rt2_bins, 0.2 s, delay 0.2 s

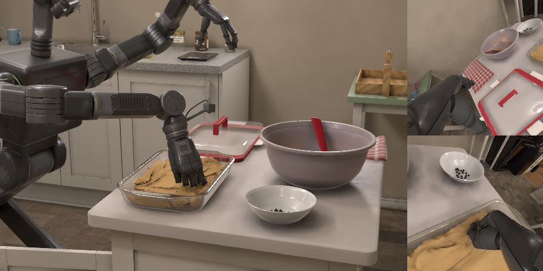R 647 -104 23, -3 33 -94, 68 -69 -26, 0, tips 35 64 102, 20 42 63, 5 41 64, -10 38 59, -22 37 54. L 458 402 319, 0 0 -100, -100 0 0, 96, tips 15 12 123, 21 -106 124, 4 -106 125, -13 -107 122, -28 -104 102. Base. Camera 1305 -1357 573, -43 86 -28, 89 45 0

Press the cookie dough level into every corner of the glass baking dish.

0 129 123 127 128 128 128 255 128 128 128 128 128 128 128 128 128 128 128 128 128 128 128 127 128 128 128 127 128 0 128 128 128 128 128 128 128 128 128 128 128 128 128 128 128 128 128 128
